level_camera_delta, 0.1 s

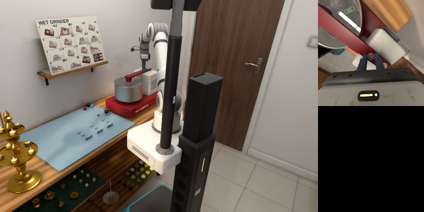R -83 557 1682, 0 100 0, -18 0 98, 22. Base. Camera 1611, 3 46 89, 100 -6 0

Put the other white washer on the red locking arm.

R500500500500500500478
